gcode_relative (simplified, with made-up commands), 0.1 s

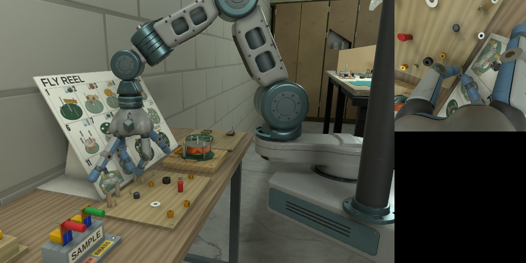R 422 386 38, 0 0 -100, 97 24 0, 8, tips 0 -13 158, 124 0 139, 0 14 158, -124 0 138. Base. Camera -233 713 317, 75 -62 -25, -64 -77 -1

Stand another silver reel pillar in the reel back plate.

G91 G1 X0.0 Y0.0 Z0.0 A0.0 B0.0 C0.0 S0.0
M100 (thumb) 0.0 -0.1 -1.1
M100 (middle) 0.0 -1.4 -1.2
